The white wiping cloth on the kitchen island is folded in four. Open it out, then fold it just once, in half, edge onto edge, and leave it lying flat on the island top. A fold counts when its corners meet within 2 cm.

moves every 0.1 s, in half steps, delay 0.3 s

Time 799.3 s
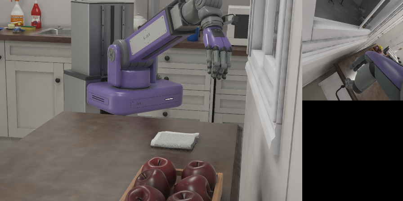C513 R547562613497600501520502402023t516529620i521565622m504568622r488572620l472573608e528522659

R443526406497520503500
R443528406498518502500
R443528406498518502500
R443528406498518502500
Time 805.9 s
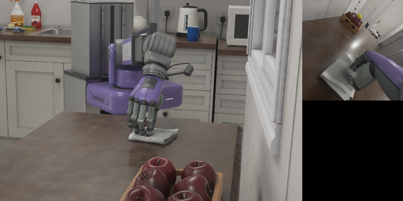C513 R496589569494600502472500404014t516539618i521567622m504568622r488568620l472570607e499543621

R467502526t499495502r500498500l500498500
R477502517502504500500
Rm500499500r500498500l500498500
R497500503r500498500l500498500
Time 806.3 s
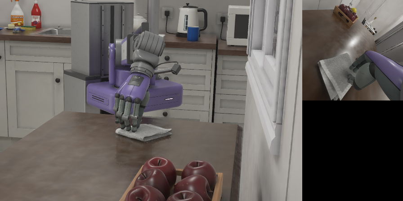C513 R488589575494600502466500406017t515535620i521568623m504567622r488565620l473566607e493544627

Rt500498501
hold
hold
R503494505500508500500
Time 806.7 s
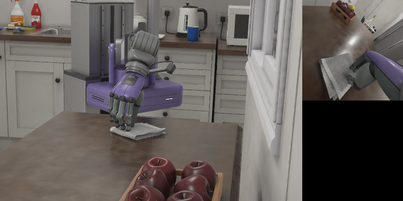C513 R486590577494600503465500406019t515533621i521568623m504566622r488562620l472564607e492544627

R508486508502516500500t501506498i500496499m500497500
R514482515502526500500t502518493i500489497m500494498
R518482519502530500500t504528487i500484496m500491497r500499500l500499500
R523484522504532499500i500487496
R523490522504532499500t498483506i500509502m500504502r500502500l500502500
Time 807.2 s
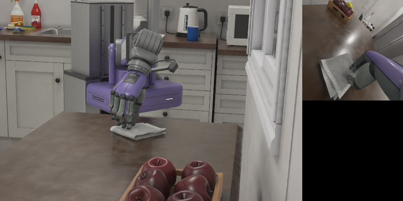C513 R487588578495600504455501411008t516540619i521563622m504563622r488562620l472564607e496542627

R516496515504522499500t498481508i500505502m500506503
Ri500503501
Ri500499500
R500498500500500500500
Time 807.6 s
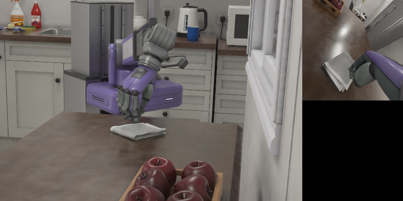C513 R492586583497600507438503422009t515539620i521564623m504562622r488563620l472565608e503540627

R503500505500504500500t500499500
R510502510500510500500
R513504514502516498500
R515504513502516498500
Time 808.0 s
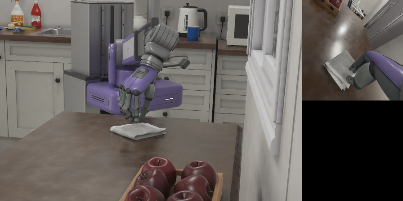C513 R492586583497600507436504423016t515532622i521563623m504563623r488564620l472565608e503540627

R513506512502516498500
R510510508502516500500
R505510505502512500500
hold
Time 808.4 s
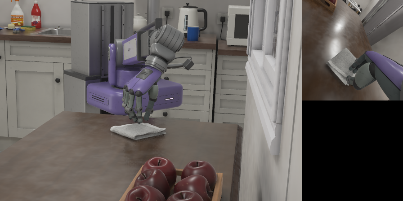C513 R495587585499600508429505430016t515532622i521563623m504563623r488564620l472565608e507540627

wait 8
R500502500
hold
R498502502
R498502502
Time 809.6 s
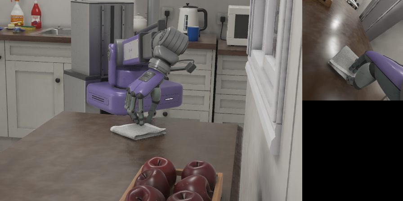C513 R496589586500600509425506434016t515532622i521563623m504563623r488564620l472565608e509542626

hold
R500502500
hold
R498502500
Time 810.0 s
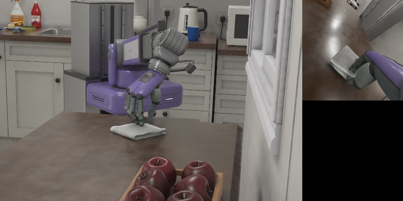C513 R496589586500600509425506434016t515532622i521563623m504563623r488564620l472565608e508542627

R498504500
hold
R500498500i500501500
hold
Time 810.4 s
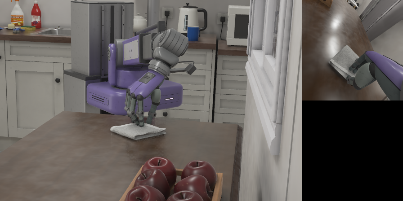C513 R496590586500600509425506434016t515532622i521563622m504563623r488564620l472565608e508543626

hold
hold
Ri500501500
Ri501500500
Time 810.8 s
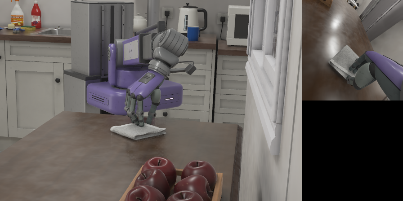C513 R496589586500600509425506434016t515532622i521563622m504563623r488564620l472565608e509542626

R498500502498500500500i500499500m499501501
R501500504495500505500i500497500
R503502503493500508500i500496499
R503502503493500508500i500495499m500501500
R500502502493500508500
R500502502493500508500
R500502502493500508500
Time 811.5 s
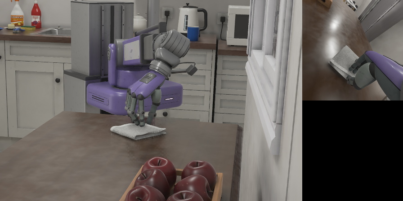C513 R496590586496600506425501434014t515532622i521560622m503563623r488564620l472565608e510544629

R500500502493500508500
R500500502493500508500i499499499m501501500
R500502502493500506500
R500502502493500506500
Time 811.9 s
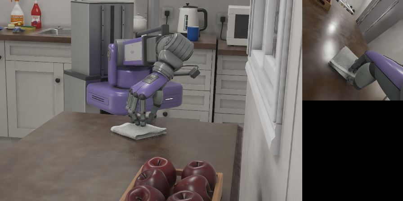C513 R496590586490600501425494434013t515532622i521558622m504563623r488564620l472565608e513546631

R500502502493500508500m500501501
R500502502493500508500i500499500
R498500500500500500500i500498500
R498500498502500498500i501499500
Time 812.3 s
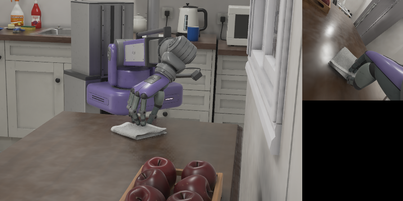C513 R496590586486599496426487435013t515532622i520557621m504563623r488564620l472565608e514548633

Rt501499500i501503501
Ri501506502
Ri500506502
Ri500505501
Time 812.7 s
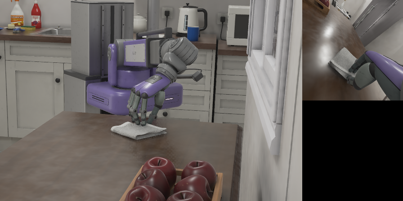C513 R496590586485599495426485435013t515532622i521556621m504563623r488564620l472565608e514548633

Rt501498500i500504500r500501500l500501500
R498502498502500500500t501494500i500507500m499505499r500504500l500504500
R495504497507498494500t500490500i500511500m499510499r500508500l501505500
R493502495507498492500t500485500i500515500m499514499r500510500l501507500
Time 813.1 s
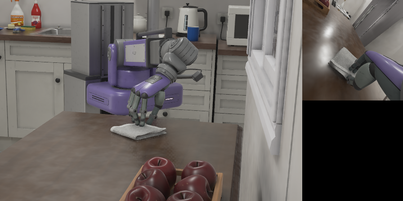C513 R496590586485599495426485435016t515532622i521563623m504564623r488564620l472566608e514548633

R493502495505500495500t500482500i500517499m500517499r500511500l501508500
R493500495t500484500i500518498m500517499r500510500l500510499
R493500495502500498500t500484500i500517498m500516499r500510500l499513498
R495500495502500498500t500483499i500516498m500509500r500511500l500510498
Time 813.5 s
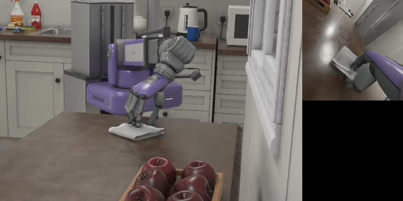C513 R495590585488599499426490434044t515519621i521578623m503578622r488575620l473574608e512547631

R495502495502500498500t500482499i500506500m501504502r500511500l500509497
R495502497t500482498i500501500m501504501r500511499l500508497
R493500497t500483498i500501500m500506501r500510499l500508497
R493500497500500500500t500484498i500505499m500511500r500508500l500508496
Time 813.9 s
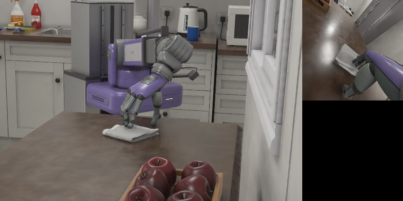C513 R494590584490599500425493434082t515498621i521597621m504593622r488591620l473589604e511546629

R493498495502500498500t500495501i500506498m500513500r500507501l499508496
R495498495t500504502m500511499l499506497
R495500495t500508503m500508499l499504498
R495500497r500503499
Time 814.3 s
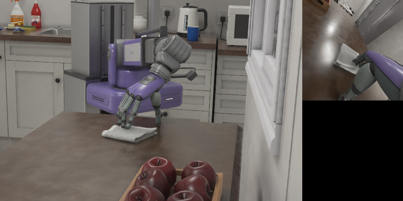C513 R493591584490600501425493434093t515482619i521601620m504603623r487601620l472598600e510546628

R495498497t500503501m500501500r500503499
R495498497m500499501
R493500495t500502500m500496501
R493500497502500500500m500495500
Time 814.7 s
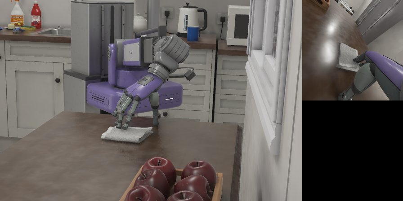C513 R492591583491600501425494434093t515489622i521603619m504610622r487605619l471602598e509546627

R493500497m500496500
R495498497m500497500
R495498495
R493498495500500498500
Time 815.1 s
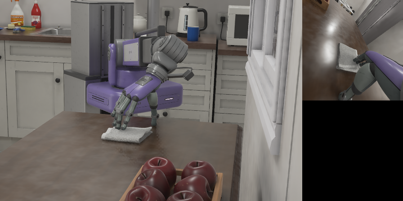C513 R491591582491600502425495434093t515490622i521603619m504606623r487606619l471602598e508546626

R493500497
R493500497
R495500497
R495498497m500501500
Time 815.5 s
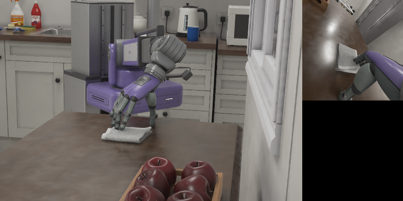C513 R490590581492600502425495434093t515490622i521603619m504604623r487606619l471602598e507546625

R495498497
R495500495
R495500495m500501500
R495500497
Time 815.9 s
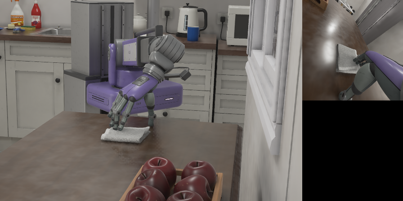C513 R489590580492600502425495434093t515490622i521603619m504604623r487606619l471602598e506545625

R495498497
R496492499
R498484498
R496472499
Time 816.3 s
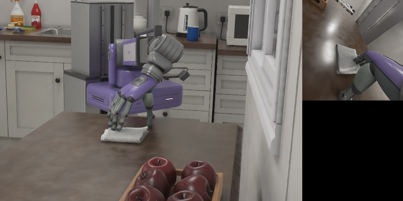C513 R488590579492600502425495434093t515490622i521603619m504605623r487606619l471602598e506546624

R493460495
R491466496
hold
R498496500
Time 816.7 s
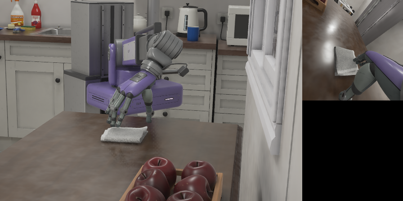C513 R487585579492600502425495434093t515490622i521603619m504605623r487606619l471602598e505541623

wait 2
Rt500504500i500498501m500497500r500497500l500498501
R498500500500498500500t500507500i500494502m500494500r500493500l500496502
R498500498500494500500t500510500i500492502m500491500r500491500l501494503
R496500499500492500500t500510500i500490502m500490500r500490500l501494503
R494498499500490500500t500511500i500491502m500489500r500490500
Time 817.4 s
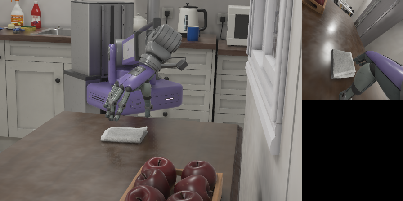C513 R487584578492600502426495433092t515494622i521601620m504602623r487602619l472599599e504540623

R494498499500488500500t500511500i500493501m500489500r500489500l500495502
R494498499498486500500t500510500i500492501m500489500r500489500l500493503
R494500499498484500500t500507500i500491500m500489500r500489500l500492503
R492500500498482500500t500505500i500490500m500489500r500489500l500493502
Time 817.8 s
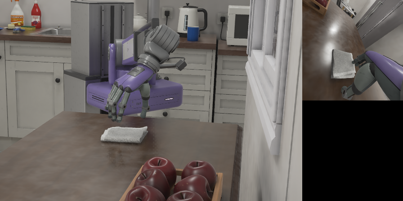C513 R486584578492600502430495428067t515507622i521589623m504589623r488589619l472593603e502540623

R491500498498480500500t499505500i500489500m500489500r500489500l500493502
R491500498498480500500t499505500i500489500m500489500r500489500l500492502
R491500498498480500500t500506500i500489500m500489500r500489500l500492502
R491500498498480500500t500507500i500490500m500495500r500495500l500491501
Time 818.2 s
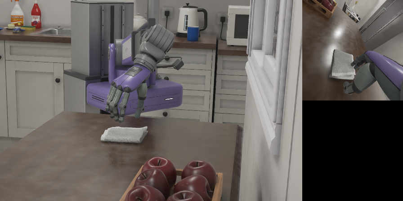C513 R485584577491600500439494421048t515515622i521579623m504576623r488576620l472584606e499540626

R489500496498478500500t500507500i500495500m500496500r500496500l500490501
R489502496498478500500t500508500i500497500l500494500
R491502498498480500500t500505500r500499500l500496500
R491500498498482500500t500505500l501500500
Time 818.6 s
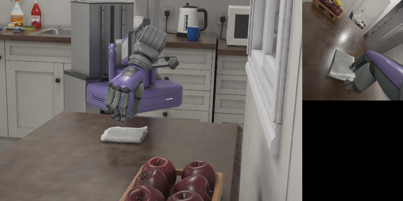C513 R483584576491600497453493412026t515524622i521565623m504565623r488565620l472572608e494541628

R489500498498482500500t500503499i500498500m500499500l500499500
R491500498498482500500t501510497i500494499m500497499l500497500
R492502500498482500500t500501500i500499500m500499500l500501500
R492502500498484500500t500500501i500502500m500501500l500498500
